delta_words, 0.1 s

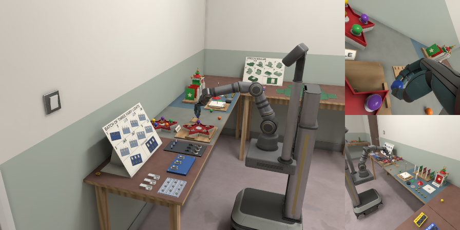R 178 762 1935, 0 100 1, -33 -1 94, 17, tips 13 23 104, 20 53 105, 5 53 104. Base. Camera 1640, 0 37 93, 100 1 0

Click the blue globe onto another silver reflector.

R left 20 up 5 near 72 cw 3 close 15t501515495i499492497m500493497 B500500500
